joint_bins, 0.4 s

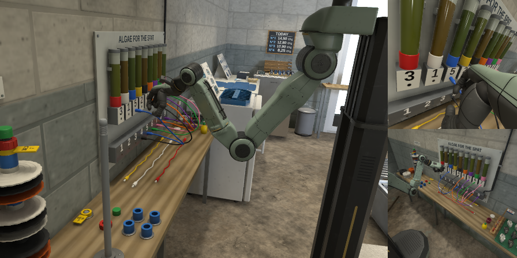R joints -10 28 120 -29 -103 44, 687 17 1054, 36 9 -93, 65 -74 18, 18, tips 22 30 129, 23 82 131, 8 52 89, -13 48 80. Torso joints 593. Camera 252 1183 1400, 20 -93 -31, -97 -23 5

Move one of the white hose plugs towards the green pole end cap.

124 103 120 165 163 103 40 128 128 128 128 128 128 128 128 128 128 128 128 128
